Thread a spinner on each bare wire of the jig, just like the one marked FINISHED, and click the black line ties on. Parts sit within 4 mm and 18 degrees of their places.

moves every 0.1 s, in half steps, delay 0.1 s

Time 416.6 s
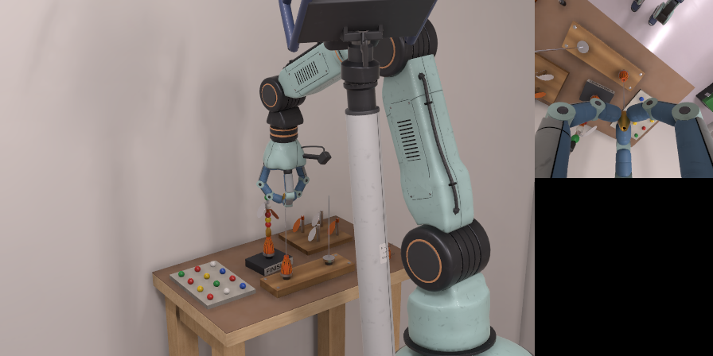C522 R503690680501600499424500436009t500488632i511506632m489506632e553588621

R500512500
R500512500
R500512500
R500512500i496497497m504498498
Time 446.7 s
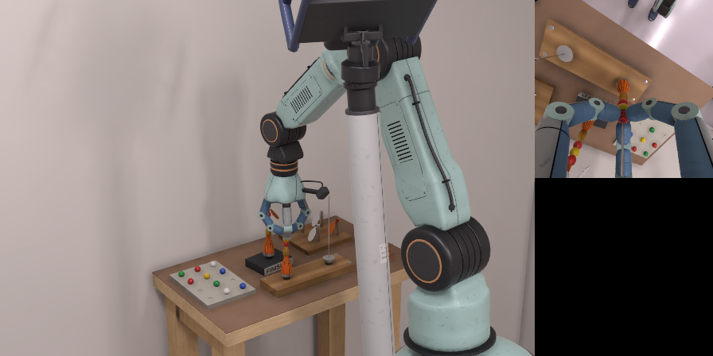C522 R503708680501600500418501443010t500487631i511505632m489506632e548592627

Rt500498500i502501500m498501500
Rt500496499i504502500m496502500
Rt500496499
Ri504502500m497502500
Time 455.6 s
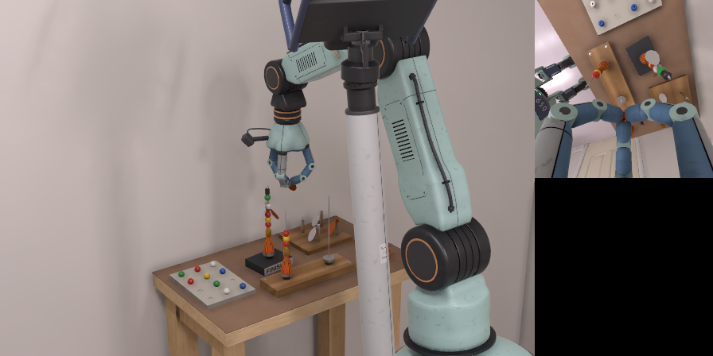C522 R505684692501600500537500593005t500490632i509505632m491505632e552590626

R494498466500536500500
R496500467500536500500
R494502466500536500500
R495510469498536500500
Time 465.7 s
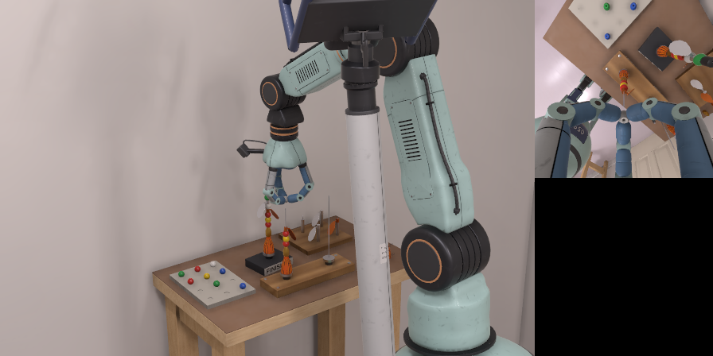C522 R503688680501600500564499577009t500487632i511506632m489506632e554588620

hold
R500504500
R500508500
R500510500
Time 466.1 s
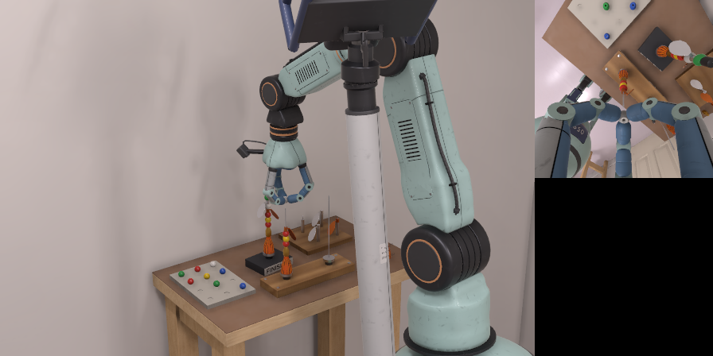C522 R503689680501600500564499577009t500487632i511506632m489506632e554588620

R498512500
R500512500
R500512500
R500510498
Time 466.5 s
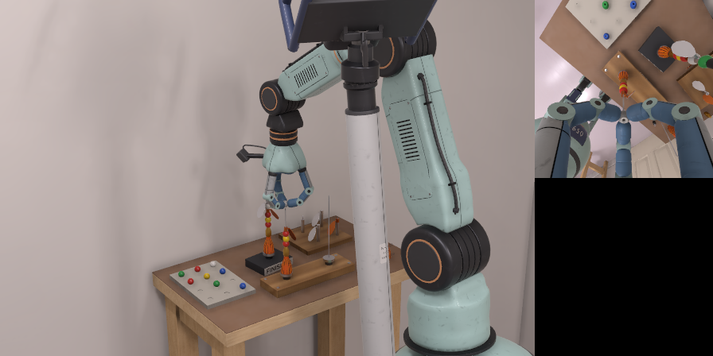C522 R503691680501600500564499576009t500487632i511506632m489506632e553589621

R500510498
R500510500
R500508502
hold
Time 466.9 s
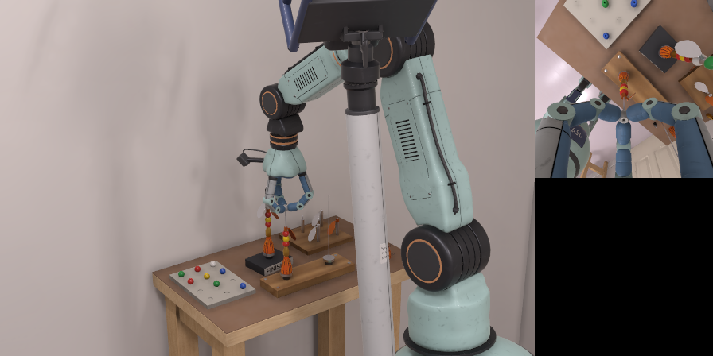C522 R503693680501600500564499576009t500487632i511506632m489506632e552589622

hold
hold
R500512500
R500526500
R500534500
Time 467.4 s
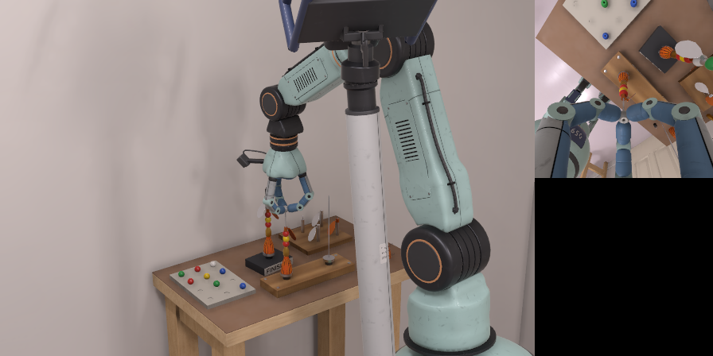C522 R503695680501600500564499577009t500487632i511506632m489506632e552589623

R500536500
R500528500
R500518498
Rm503498498
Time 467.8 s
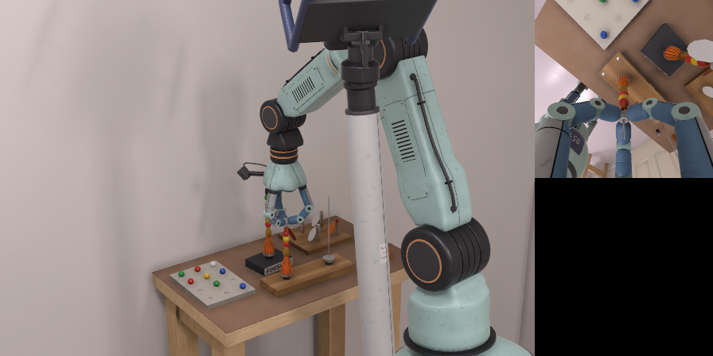C522 R503702680501600500564499576009t500487632i511506632m489506632e550591625

R500502500
hold
hold
Rt500502499i497498498m502499499
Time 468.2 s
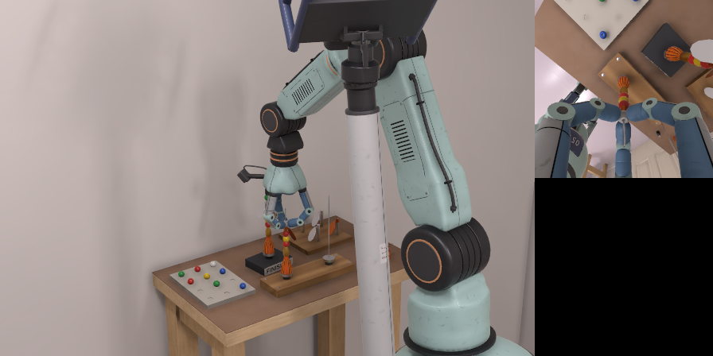C522 R503703680501600500564499577009t500487632i511506632m489506632e550591625

Rt500501499i499499499m501500499
Rt500499500i501501500m499501500
Rt500497500i503502500m497501500
Rt500495500i504502500m496502500
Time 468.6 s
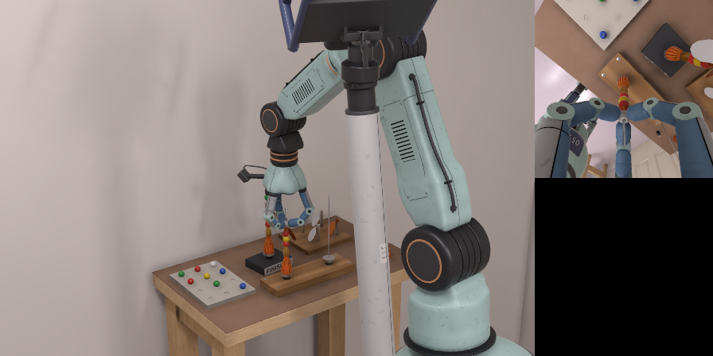C522 R503702680501600500564499577013t500486632i512507633m487507632e550591625

hold
Rt500497500i503502500m498502500
hold
R500498500m499501500
R500482500
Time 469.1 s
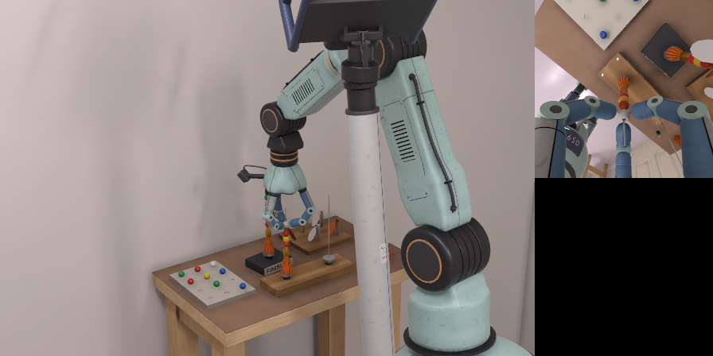C522 R503702680501600500564499577021t500481632i516509632m484509632e550591625

R500462500
R501440504500496500500
R504430513500490500500
R515446543500484500500
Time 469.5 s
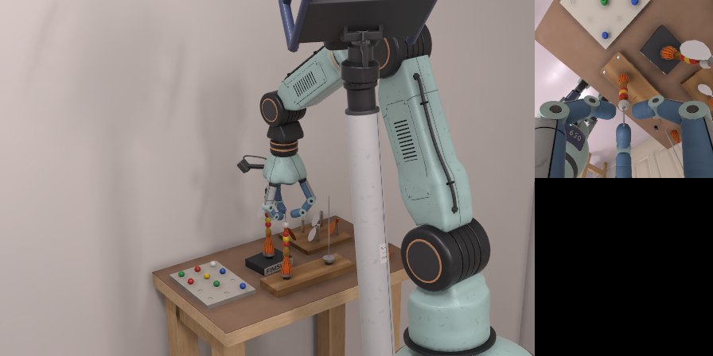C522 R503693681501600500563499578022t500481632i516509632m484509632e553589621

R523474575500480500500
R528502592498476500500
R528522592500474500500
R529532589500474500500
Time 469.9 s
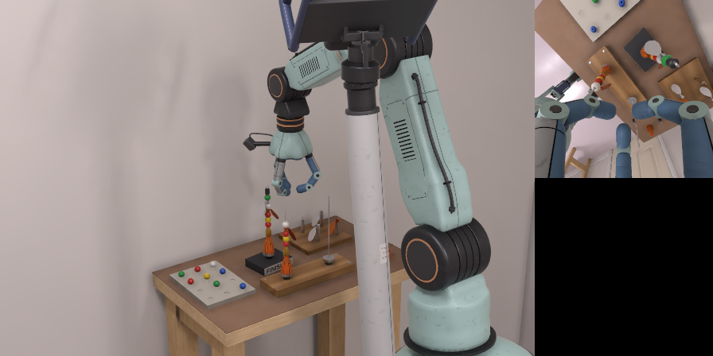C522 R508689696501600499550501587022t500481632i516509632m484509632e551592631

R529536589502476498500
R529542587502476498500
R527544586502476500500
R527546586502476500500
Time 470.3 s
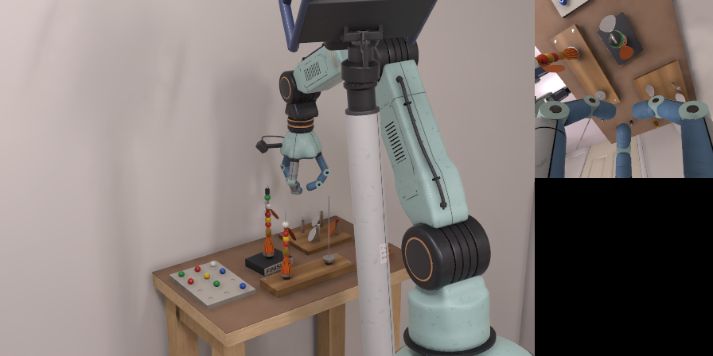C522 R514697715501600499532501595022t500481632i516509632m484509632e548601645

R526546582502476500500
R526550582502474500500
R526552580500474500500
R526554582500476500500
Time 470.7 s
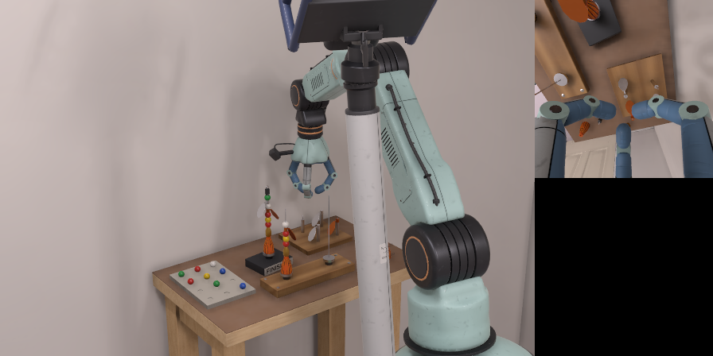C522 R520707733501600499514501599022t500481632i516509632m484509632e547613660

R525554578502476500500
R520548567502478500500
R519542554502482500500
R511534539502488500500
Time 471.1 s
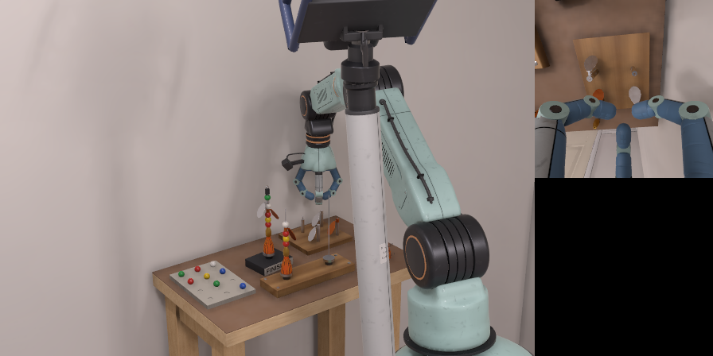C522 R525718749500600498497502600022t500481632i516509632m484509632e548628672

R506526523502492500500
R502512511
hold
hold
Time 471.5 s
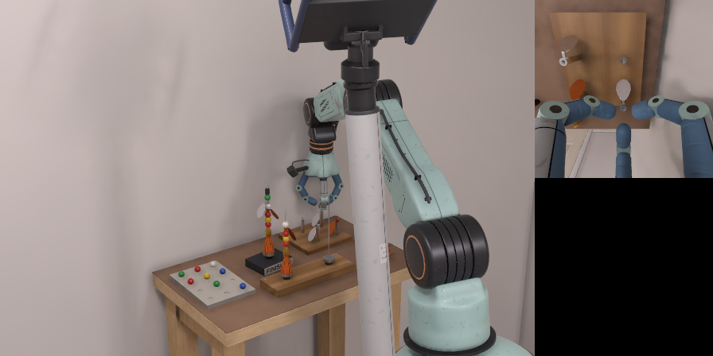C522 R526723753500600499492501600022t500481632i516509632m484509632e548632674

hold
R502516500500498498500
R502528498t500502499i497498498m503499498
R500528498500498500500t500502500i498499500m502499500
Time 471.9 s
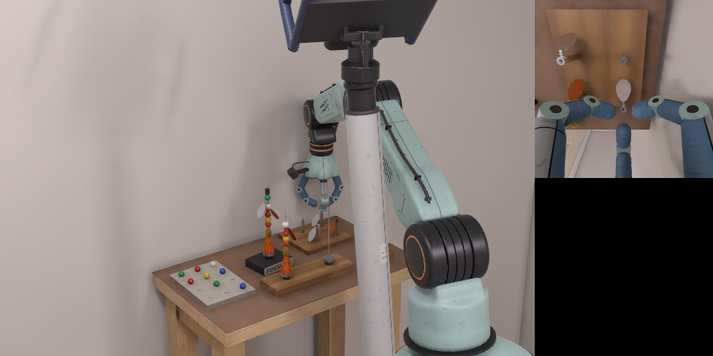C522 R527726753501600499491501600021t500482632i516509632m484509632e548633675

R500520500t500502499i498499499m502499499
R500512500t500503499i497498498m503498498
Rt500500501i499500500m501500500
R500500500t500501500i497498499m503499499
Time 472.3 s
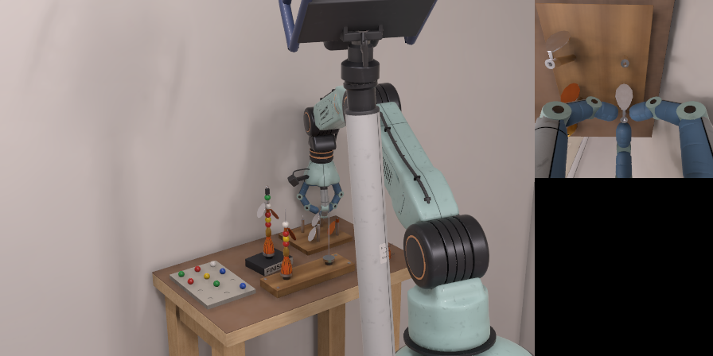C522 R526729753501600499490501600014t500484632i512507631m488508631e548634675

Rt500499501i502501502m498501502
Rt500504501i497498502m502498502
Rm502498502
Rt500505500i496498500m504498500
Rt500505500i495497500m505498500
Rt500505500i495497500m505498500
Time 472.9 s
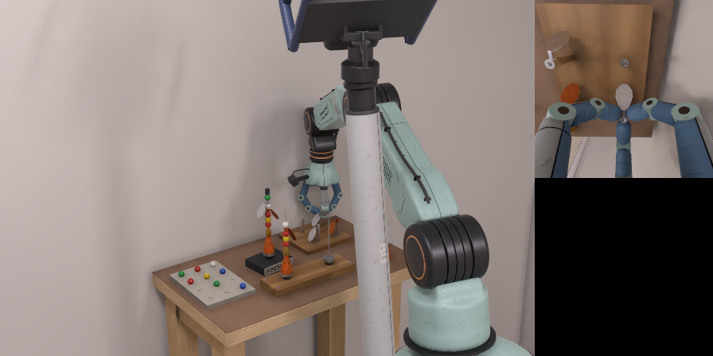C522 R527729753501600499490501600007t500489633i510506633m490506633e548634675

Rt500500499i499500500m501500500
Rt500501498i497498497m503498497
Rt500502497i496498495m503498496
R500498500
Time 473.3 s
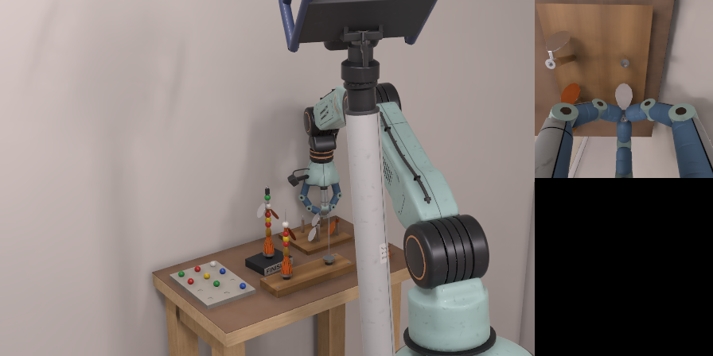C522 R527729753501600499490501600005t500489633i509505633m491505633e548634675

R500480500i497498498
R500460498t500502499
R498442489
R492428476i497498498
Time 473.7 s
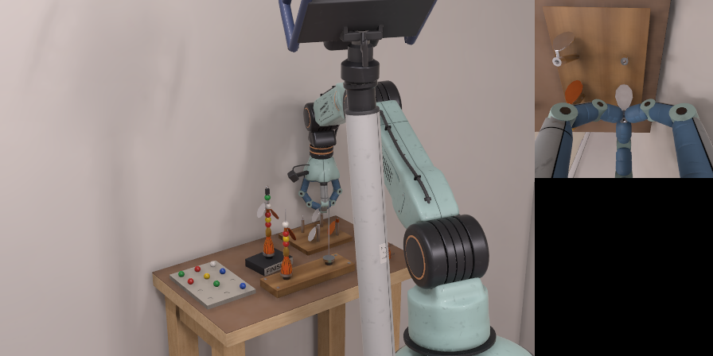C522 R527723753501600499490501600005t500490632i509505633m491505632e548630673

R485422459
R482426442
R478432431
R475438424
